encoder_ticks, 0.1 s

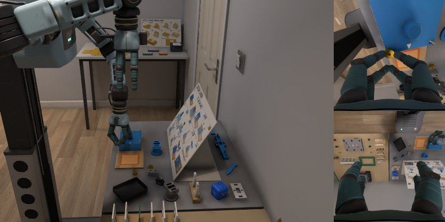R joints 1 96 18 128 -73 101 130, 343 -337 1291, 0 0 -100, 0 100 0, 112, tips 19 -66 131, 19 66 131, -19 66 131, -19 -66 131. L joints 38 27 -96 98 -138 62 66, 272 23 867, -5 -17 -98, 97 -26 0, 14, tips 19 15 130, 19 -15 130, -19 -5 130, -19 5 130. Torso joints 919. Base. Camera 387 -1146 1572, 7 90 -43, 100 -7 2
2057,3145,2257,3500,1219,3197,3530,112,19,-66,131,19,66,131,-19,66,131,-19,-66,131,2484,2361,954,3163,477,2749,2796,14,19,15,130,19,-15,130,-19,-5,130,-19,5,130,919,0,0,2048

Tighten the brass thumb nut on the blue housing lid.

2058,3144,2257,3501,1219,3197,3530,112,19,-66,131,19,66,131,-19,66,131,-19,-66,131,2484,2362,954,3166,475,2751,2798,0,19,-11,116,19,24,104,-19,30,101,-19,-30,101,919,0,0,2048
